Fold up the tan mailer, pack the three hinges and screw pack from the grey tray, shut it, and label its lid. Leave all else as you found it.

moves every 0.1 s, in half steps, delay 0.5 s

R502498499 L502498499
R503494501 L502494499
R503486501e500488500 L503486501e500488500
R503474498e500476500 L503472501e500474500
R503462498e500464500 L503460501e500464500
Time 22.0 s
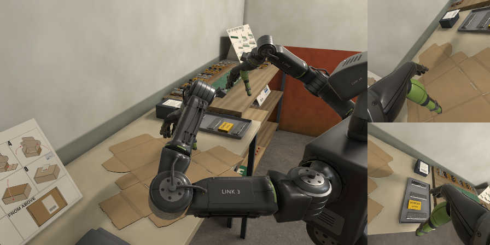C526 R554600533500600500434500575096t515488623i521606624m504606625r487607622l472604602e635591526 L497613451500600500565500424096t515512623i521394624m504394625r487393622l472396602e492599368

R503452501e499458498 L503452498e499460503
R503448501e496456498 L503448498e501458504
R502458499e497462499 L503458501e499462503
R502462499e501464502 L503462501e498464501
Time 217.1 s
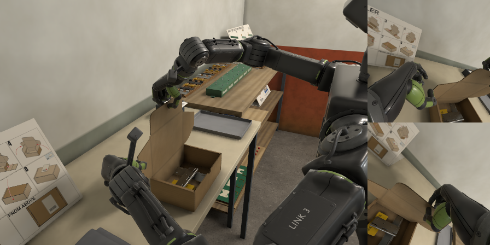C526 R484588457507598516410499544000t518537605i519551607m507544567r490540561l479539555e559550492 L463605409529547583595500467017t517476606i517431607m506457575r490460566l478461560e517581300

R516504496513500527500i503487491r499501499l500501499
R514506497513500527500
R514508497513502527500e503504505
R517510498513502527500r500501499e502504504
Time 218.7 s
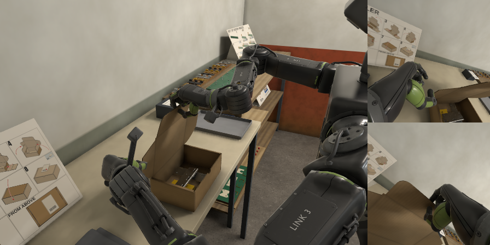C526 R492589453448573544433433532000t517539603i519553607m507545563r490542556l478541551e560558496 L463605409529547583595500467017t517476606i517431607m506457575r490460566l478461560e517581300

R501532502508500512500e536670509
R504538512513504518500e540644500
R504542512515504526500e530590494
R500546513514502529500t502512494i503485491e526562494
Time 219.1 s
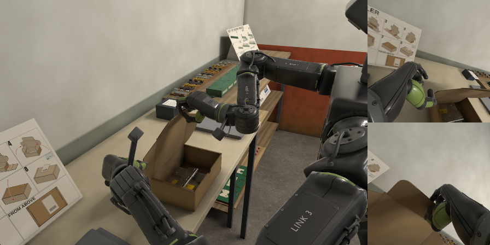C526 R495591451436558550447419526000t517540602i519554608m507545562r490543556l478541551e558563493 L463604409529547583595500467017t517476606i517431607m506457575r490460566l478461560e517582300

R495546516513502527500e524556490
R487546520514502524500t502514492e522552487
R484542517513500522500e518546487
R491530513t501516489e511528490
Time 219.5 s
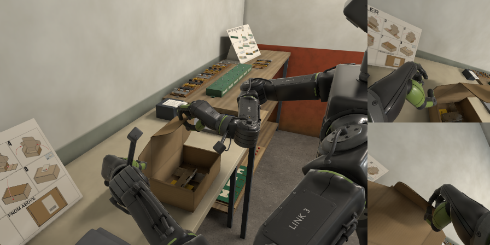C526 R495595450431551551454414523000t517539604i519554608m507545563r490543556l478541551e563590494 L463605409529547583595500467017t517476606i517431607m506457575r490460566l478461560e517582300

R500518509503502501500
R502510508
hold
R504506507499502494500t500512492i502488495
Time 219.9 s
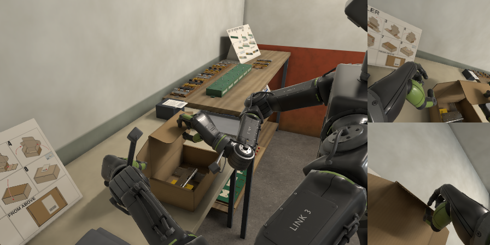C526 R494602451423529556474404514000t518536606i519555608m507545563r490543556l478541551e568601492 L463605409529547583595500467017t517476606i517431607m506457575r490460566l478461560e517581300

R507494505494502483500t500504498i501496499e510508506
R513482503489500474500t500499500i499501500e515512508
R512472501488500470500t500497500i499503500e513514505
R513464500488500472500t500494500i499506500r500500501e510514497
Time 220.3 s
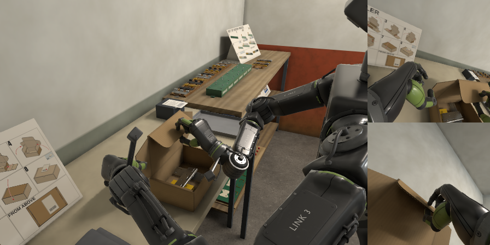C526 R492605452420519557483402509001t518535608i519556608m507545563r490543556l478541551e570605491 L463605409529547583595500467017t517476606i517431607m506457575r490460566l478461560e517582300

R523462488489500478500t498484500i497519499m500499505r500499502l501498503e508524485
R537464480493500486500t497482505i496532508m500500506r500498506l501498505
R551472481491498487500t498481513i497532515m500500506r500499504l500499504e497502495
R560486495484494481500t498484514i499513513m499500506r500499506l500500502e507498510
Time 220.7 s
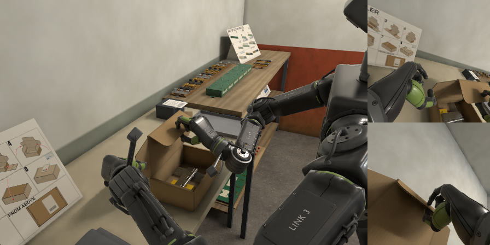C526 R493604452422526557476404512001t519534608i520556608m507545563r490543556l478541551e571606492 L463605409529547583595500467017t517476606i517431607m506457575r490460566l478461560e517582300

R563510524474490470500t499490509i501500506r500499505l500500502e534508532
R562530548465486461500m500499503e560516549
R558538558463486456500i500497501m500500502r500500502l500500502e570512557
R551542557464488455500m500500501l500500502e570504552
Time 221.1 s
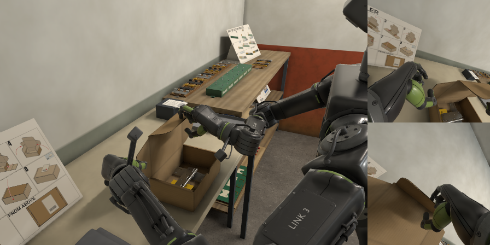C526 R497598451429545554459411520019t518523608i517570608m507544566r490542557l479540553e573610490 L463605409529547583595500467017t517476606i517431607m506457575r490460566l478461560e517582300

R534544550468492453500i500497501e554500542
R515548544472494453500i500496501e536496527
R495550540477498453500l501500501e514494515
R483552538480502454500e498492505
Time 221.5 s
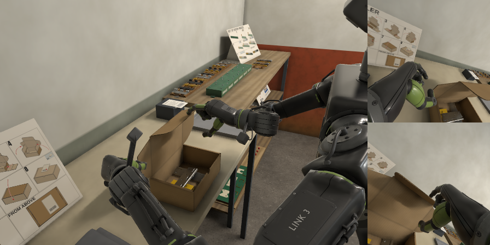C526 R511600453438569538439428531048t515504623i515591623m506544573r490540565l478539557e580611496 L463605409529547583595500467017t517476606i517431607m506457575r490460566l478461560e517582300

R478550536482502455500
R481550529486500462500i500501499
R489548519491500478500
R497544508496500491500
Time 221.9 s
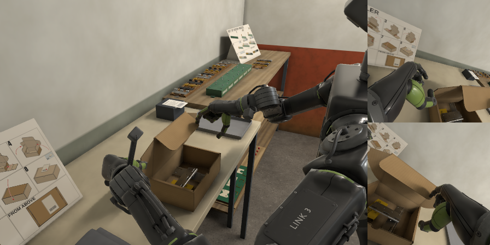C526 R519609462460590517419457539048t515504623i515591624m506544574r490540566l478539559e592611505 L463605409529547583595500467017t517476606i517431607m506457575r490460566l478461560e517582300

R504526503
hold
hold
R500500500
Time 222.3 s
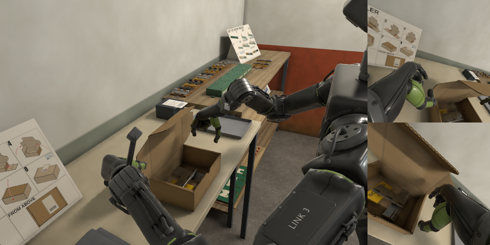C526 R516623470496600502410496543046t515504623i515588625m506544574r490540566l479539559e591610505 L463605409529547583595500467017t517476606i517431607m506457575r490460566l478461560e517582300

R500508500
R498516501
R499518503
R501516502
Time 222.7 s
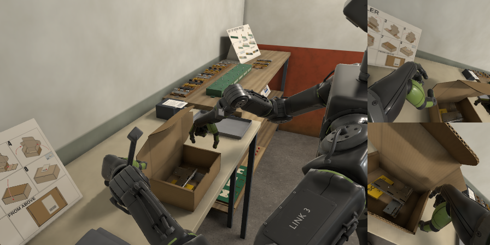C526 R515629471500600500410500543047t515504623i515589624m506544574r490540566l479539559e593612505 L463605409529547583595500467017t517476606i517431607m506457575r490460566l478461560e517581300

R501516502
R503514501t499500500
R503522501t499501500
R503526501
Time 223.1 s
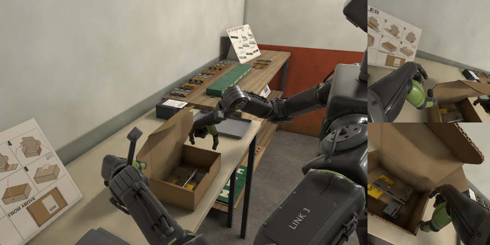C526 R515631471500600500410500543047t515504623i515589624m506544574r490540566l479539559e593613505 L463605409529547583595500467017t517476606i517431607m506457575r490460566l478461560e517581300

Ri500501500
hold
Rt500502500i500501501
hold
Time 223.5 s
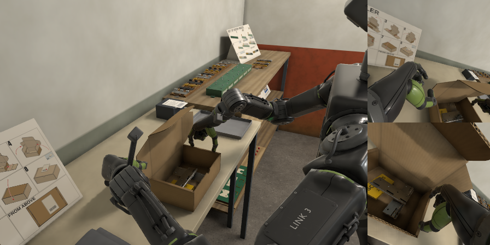C526 R514633471500600500410500543048t515503623i515589624m506544574r490540566l479539559e594613504 L463604409529547583595500467017t517476606i517431607m506457575r490460566l478461560e517581300

R504520504t500503498i500497496
R504498504t502509492i502489484
R504472507499500503500t502512484i501488484
R506452517488502512500t501511486i501491490
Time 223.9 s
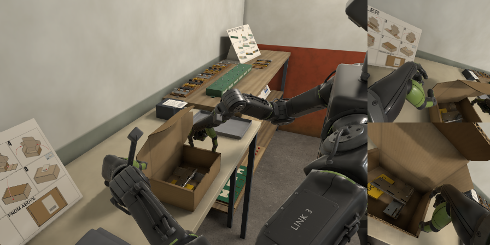C526 R514633471500600499410501543048t514503623i515589624m506544574r490540566l479539559e594613504 L463604409529547583595500467017t517476606i517431607m506457575r490460566l478461560e517582300

R514450533477506520500t501509491i501492497
R521458547464508527500t501508497i501495499
R521464556457508530500t501505499i501496499e599502533
R517468561454510534500t500502500i500498500
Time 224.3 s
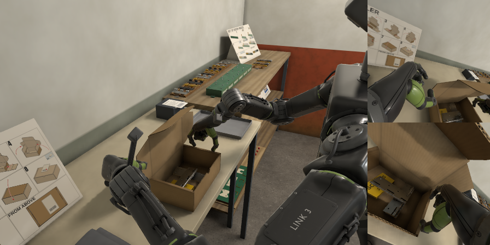C526 R515633471501600500410501543041t515507621i515583618m506544574r490540566l479539559e594613504 L463605409529547583595500467017t517476606i517431607m506457575r490460566l478461560e517582300

R511470559452510535500
R497468553451510531500t500501500
R483464546450510529500t500502499i501496499
R470464539452508528500t501509497i502490496m500500497r500500497l500500498
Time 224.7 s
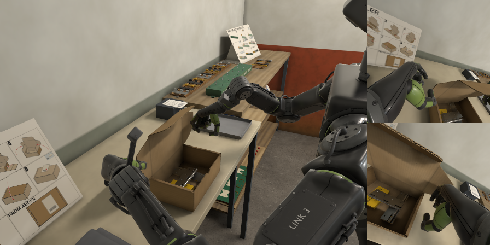C526 R516623479485597480412496547020t517522606i517571607m506544574r490540566l479539559e603613509 L463604409529547583595500467017t517476606i517431607m506457575r490460566l478461560e517581300

R464466536454508525500t500500501i500501500m500500501r499500500l500499500 L501500502
R467472528463506520500t500498501m500500501r500500501l500500501 L504504512500504500500
R476480519474504515500 L505508520502506499500
R489488510486504507500 L505506515
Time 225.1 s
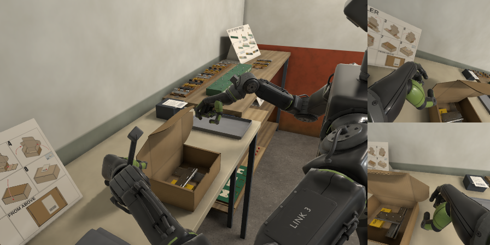C526 R517617489464581453417494555018t517523606i517569607m506544574r490540566l479539559e622614512 L463604409529547583595500467017t517476606i517431607m506457575r490460566l478461560e517582300

R499494503495502503500
L504498498
hold
hold
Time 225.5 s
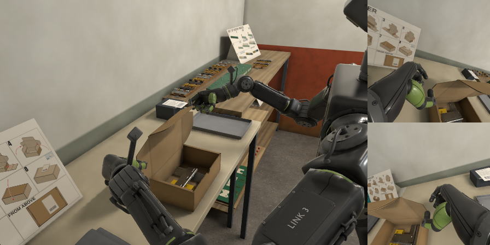C526 R508608496447551432421499561016t517525606i517569607m506544574r490540566l479539559e622618509 L463605411530547583594500466017t517476606i517431607m506457575r490460566l478461560e517582301

hold
R500500500
R501500497 L502498499
hold
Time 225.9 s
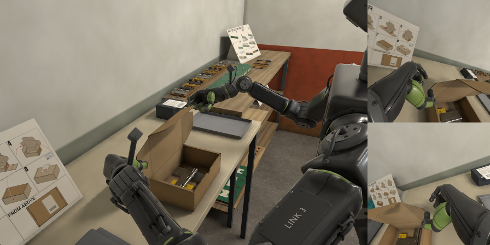C526 R507607497446547430421500562017t517524606i517569607m506544574r490540566l479539560e622619508 L464606412531547583594500465017t517476606i517431607m506457575r490460566l478461560e516583302

L502498499
hold
hold
R495504489500502500500t500505500i500496500 L506504513t500496500i500504500
R487512478500504500500 L511512526
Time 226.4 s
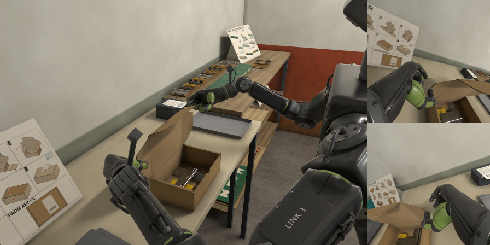C526 R507608496446547431421500562017t517524606i517569607m506544574r490540566l479539560e621619508 L463606412531547583594500465017t517476606i517431607m506457575r490460566l478461560e516583302

R484516472500504500500i500496500 L512516530t500496500i500505500e487502518
R485516474500506500500i500496500 L512514528t500497500i500504500
R485514474t500501500 L514512529499500503500
R488514475500504500500t500498500i500499500 L513512527t500502500i500501500
R492508484t501502499i501496499m500500499r500500499l500500499 L508506516t500499499i500504499m500500499r500500499l500499499
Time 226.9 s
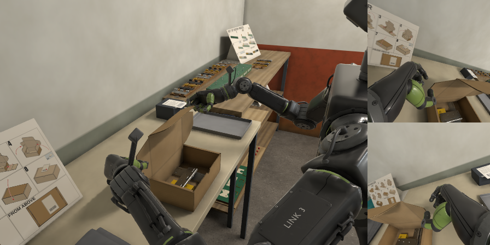C526 R506609495445547431422500562014t517527606i517568607m506544574r490540566l479539560e621619507 L464607414531547583594500465014t517474606i517432607m506457575r490460566l478461560e516584302

Rt500502500i500499500m500500501r499500500l501500500 Lt500498500i500501500m500499500r500499500l501500500
Rt500503499i500497499m500500499r500500499l500500499 Lt500497499i500503499m500499499
Rt501506498i501494498m500500497r500500497l500500497 Lt500499501i500499501m500500501r500500501
Rt500500501i500501500m500500501r500500501l500499500
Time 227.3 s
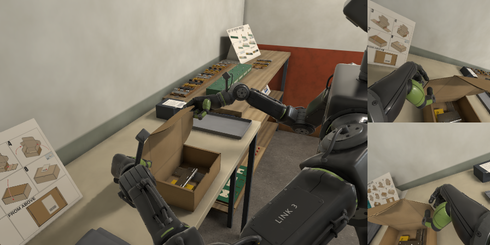C526 R502612490443547433424500565009t517530606i518564608m506544574r490540566l479539560e618623503 L466611419531547583594500465009t517470606i518436608m506457575r490460566l478461560e513585306

Rr500500501l500500501
R503496501
Rt500499500
Ri500500501
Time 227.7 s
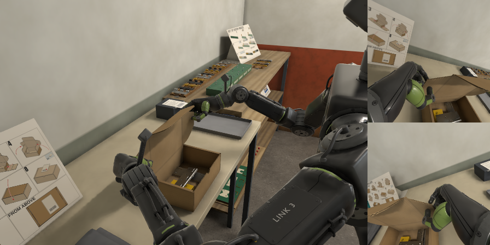C526 R501613488442547433425500566006t517532606i518561607m506544573r490540565l479539559e617624502 L467612421531547583594500465006t517469605i518438607m506456574r490459566l479461560e512585307

R503498501
hold
hold
Rt500505500i500495500 Lt500495500i500505500
hold
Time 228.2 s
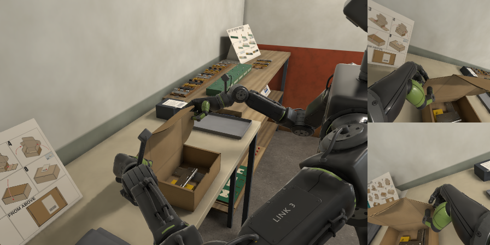C526 R501613488442547433425500566006t518532606i518563608m506543575r490540566l478539559e617624502 L467612421531547583594500465007t517469607i518437608m506457575r490460566l479461560e513585307

Ri501495500 Li500506500
Rt500497500i501494500 Li501506500
Lt500499500i501506500
Ri500495500m500500499 Lt500503500i500501499
Rt500504499i500497498 Lt501499498i501503497m500500499r500500499l500499499
Rt501510496i501493495m500500497r500500497l501500498 Lt501493495i501509494m500500497r500500497l500500498
Rt500505500i500498500m500500501r500500501l501500500 Lt502487493i503513493l500500497
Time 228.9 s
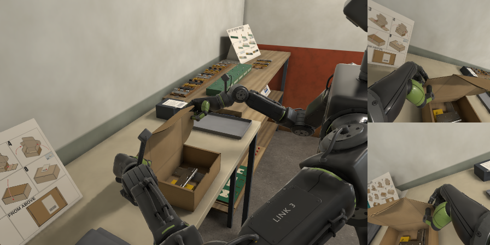C526 R501613488442547433425500566001t518535607i518558608m506544575r490540566l478539559e617624502 L467612421531547583594500465000t517464607i518442609m506457575r490460566l479461560e513585307

Rt500502499i500498500m500499500r500500501 Lt501488494i502511493m500500497r500500497l501500497
R504498498500506500500t501507496i501494497m500500498r500501498l500500499 L504498500500496500500i503512493m500500497r500500497
R508500494500514500500t502512492i503489492m500500497r500500497l500500497 L511498499500488500500t502487493m500500497r500500497l501499498
R511500490500518500500m500500497r500500497 L517500498500480500500m500500497r500500497l500500498
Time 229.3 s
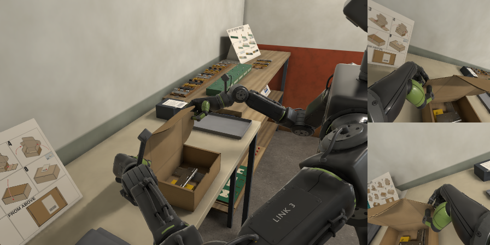C526 R501613488442547433425500566000t517533606i519552608m506543574r490540566l478539559e617624502 L467612421531547583594500465000t517465606i519446608m506457575r490460566l479461559e513585307

R512500488500522500500t502514492i503488492m500500497r500500497l501501498 L521500498500474500500m500500497r500500497l500500498
R513500487500526500500m500500497l501501498 L521500498500470500500
R513500482500528500500m500500497r500500497l501501498 L521500501502468499500i503512492m500500497r500499498l500499498
R513500480500528500500m500500497r500500497l500500498 L521498501502468499500
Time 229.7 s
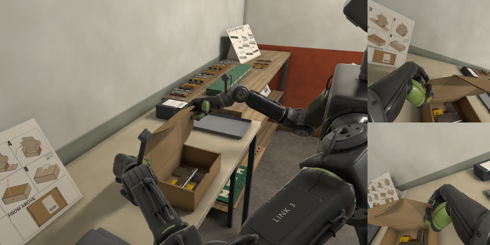C526 R501613488441547434426500567000t518535606i519550607m506543573r490540565l479539559e617624501 L467612421530547583594500466000t518462605i519448607m506457570r490460562l479461556e513585307

R513502476500528500500 L521498501500468500500
R514502471500528500500m500500497r500501497l500500498 L521498503500468500500m500499498r499499498l500499499
R514504466500528500500 L528500506503468501500
R512504465500528500500e485526429 L533500508503468501500
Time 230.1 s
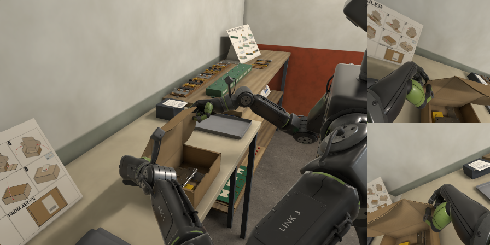C526 R503613487431547445438500578000t518536606i520550607m506544569r490541561l479540555e618630495 L469612420514548587599500483000t518462605i519448607m506457567r491460559l479461554e516590304

R509506460500524500500m500501498r499501499l500501499e485518447 L537500511500468500500m500499499r500498499l500499499
R506506453497520499500e484510463 L538500514500470500500
R500506451497518499500e481504471 L541500524500474500500
R498508450500518500500e479502475 L545500533500476500500
